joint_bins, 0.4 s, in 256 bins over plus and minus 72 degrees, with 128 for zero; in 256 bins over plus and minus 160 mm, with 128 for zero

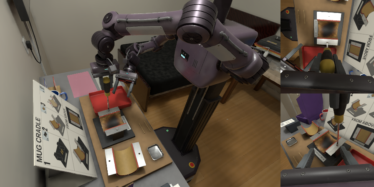R joints -14 45 -4 132 -41 -18 -132, 442 -99 168, 59 66 -46, 74 -67 -1, 70. L joints 125 -10 -124 69 -63 46 78, 524 -70 263, 0 0 -100, 100 -3 0, 29. Torso joints 782. Base. Camera 666 485 735, -37 -64 -67, -90 44 8

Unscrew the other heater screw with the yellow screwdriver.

128 128 128 128 128 128 128 161 134 126 120 133 143 133 48 0 128 128 128 128
